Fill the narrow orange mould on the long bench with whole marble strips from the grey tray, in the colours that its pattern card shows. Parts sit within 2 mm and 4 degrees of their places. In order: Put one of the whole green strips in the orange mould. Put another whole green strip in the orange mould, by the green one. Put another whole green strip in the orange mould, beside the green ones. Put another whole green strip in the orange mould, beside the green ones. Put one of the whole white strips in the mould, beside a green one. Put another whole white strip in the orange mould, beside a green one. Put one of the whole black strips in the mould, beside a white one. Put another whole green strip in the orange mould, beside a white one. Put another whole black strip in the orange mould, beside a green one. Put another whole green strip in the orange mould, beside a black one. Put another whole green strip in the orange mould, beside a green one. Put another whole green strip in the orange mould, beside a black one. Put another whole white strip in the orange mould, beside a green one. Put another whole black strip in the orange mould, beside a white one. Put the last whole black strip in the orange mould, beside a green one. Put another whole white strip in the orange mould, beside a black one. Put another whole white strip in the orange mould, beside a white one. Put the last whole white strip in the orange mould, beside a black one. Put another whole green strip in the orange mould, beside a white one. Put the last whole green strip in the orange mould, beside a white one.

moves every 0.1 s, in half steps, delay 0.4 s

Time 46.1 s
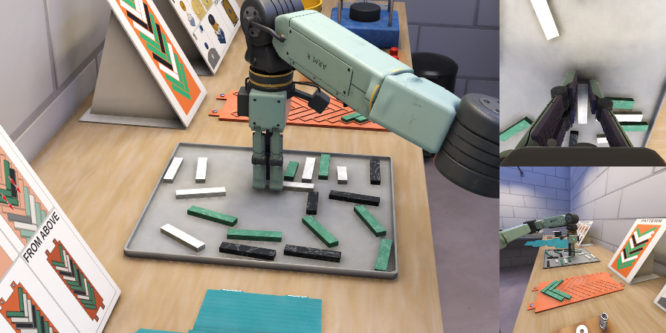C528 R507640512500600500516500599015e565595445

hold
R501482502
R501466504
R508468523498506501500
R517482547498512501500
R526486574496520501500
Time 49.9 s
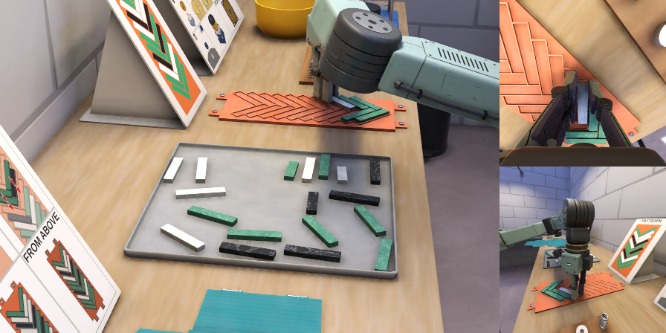C528 R537640598500600500580500560014e537590509

hold
R500498500
R500488500
R499476496500498500500
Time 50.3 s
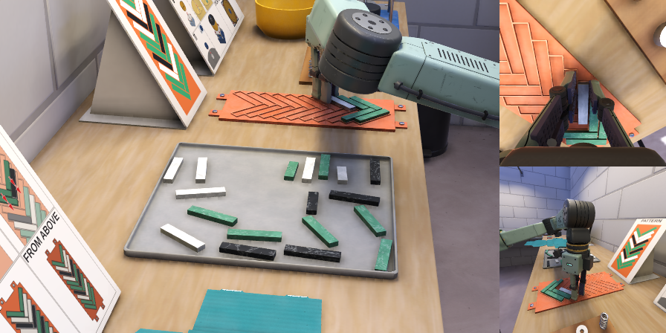C528 R537640599500600500580500560021e537590509

R488474483500482500500
R471478466500462500500
R452482443500440500500
R438482427500422500500
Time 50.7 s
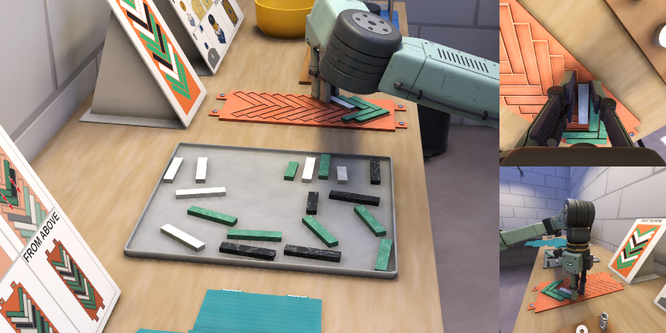C528 R537639598500600500580500560022e537590509

R428484417500410500500e521472433
R426486412500404500500
R427490413500406500500
R427494413499406498500
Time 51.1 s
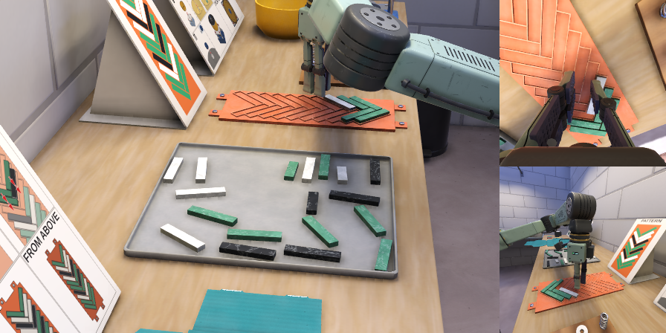C528 R531634591500600500561500579022e539586502

R426498412498406501500e513508453
R424502410498404501500e510514456
R427506413500406500500e513504464
R427508413500406500500
